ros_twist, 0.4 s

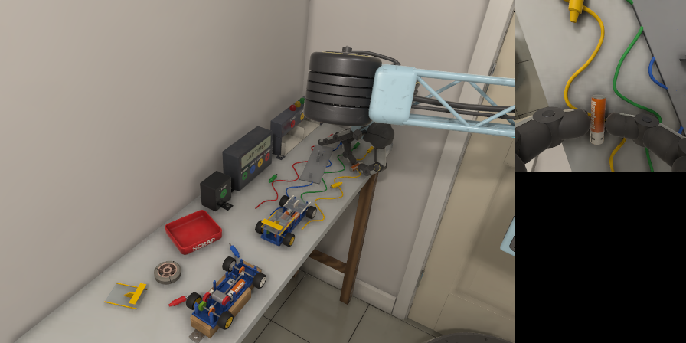R 615 -107 11, 22 14 -96, 97 -15 20, 13, tips 0 -22 157, 30 120 161, 0 15 158, -30 123 158. Camera 140 865 730, 54 -61 -58, -74 -67 1

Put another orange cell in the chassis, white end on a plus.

twist: {linear: {x: 0.000, y: 0.000, z: 0.000}, angular: {x: 0.00, y: 0.00, z: 0.00}}
gripper: {position: 0.007}
thumb: {thumb_x: 0.000, thumb_y: 0.012, thumb_z: -0.001}
index: {index_x: 0.000, index_y: 0.000, index_z: 0.000}
middle: {middle_x: 0.000, middle_y: -0.013, middle_z: 0.001}
ring: {ring_x: 0.000, ring_y: 0.000, ring_z: 0.000}
